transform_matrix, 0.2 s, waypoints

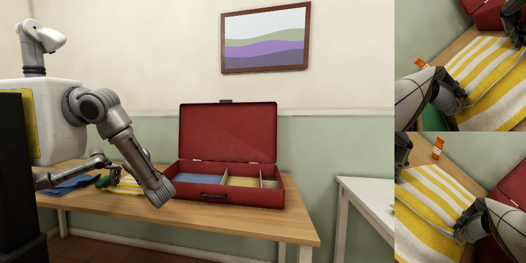R 548 -128 25, 0 0 -100, 99 12 0, 0, tips 17 43 135, 25 57 136, 7 57 136, -11 51 131. L 537 94 23, 0 0 -100, -99 11 0, 0, tips 17 -42 133, 26 -54 136, 6 -54 133, -12 -52 131. Base. Camera -506 -756 509, 95 29 -14, 29 -96 -2
right matrix: -0.117 0.993 -0.001 0.548 0.993 0.117 -0.004 -0.128 -0.004 -0.002 -1.000 0.025; gripper: 0.000; thumb: 0.017 0.043 0.135; index: 0.025 0.057 0.136; middle: 0.007 0.057 0.136; ring: -0.011 0.051 0.131
left matrix: -0.113 -0.994 -0.003 0.537 -0.994 0.113 0.000 0.094 0.000 0.003 -1.000 0.023; gripper: 0.000; thumb: 0.017 -0.042 0.133; index: 0.026 -0.054 0.136; middle: 0.006 -0.054 0.133; ring: -0.012 -0.052 0.131
base: 0.000 0.000 0.000

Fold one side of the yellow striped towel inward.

right matrix: -0.117 0.993 -0.001 0.548 0.993 0.117 -0.004 -0.128 -0.004 -0.001 -1.000 0.025; thumb: 0.016 0.041 0.132; index: 0.024 0.066 0.135; middle: 0.006 0.067 0.135; ring: -0.011 0.073 0.134
left thumb: 0.016 -0.038 0.132; index: 0.026 -0.064 0.136; middle: 0.007 -0.068 0.135; ring: -0.012 -0.069 0.132
